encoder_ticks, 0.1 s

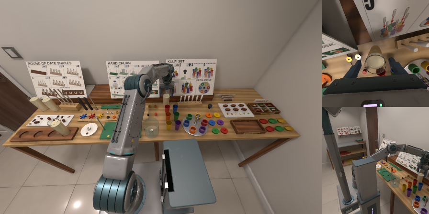R joints 101 58 -23 55 21 71 -19, -186 -627 143, 0 1 -100, -98 21 0, 84. Torso joints 524. Base. Head -95 47. Camera -83 70 736, -6 -69 -73, -100 8 0
3199,2704,1781,2675,2282,2860,1831,84,524,0,0,2048,970,2577

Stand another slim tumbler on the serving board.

3198,2711,1784,2688,2284,2838,1828,84,524,0,0,2048,972,2577
